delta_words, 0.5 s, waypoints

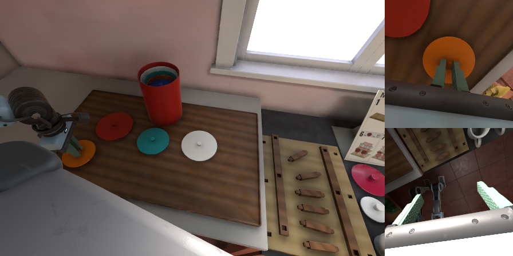R 355 227 -19, 0 100 0, 92 0 -40, 110. L -384 503 299, 0 100 0, 11 0 -99, 14. Base. Head 24 52. Camera 544, 0 79 62, 100 0 0

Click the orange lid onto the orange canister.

R right 0 L right 95 up 150 away 70 tipaway 0 close 4 B500500500 E500499
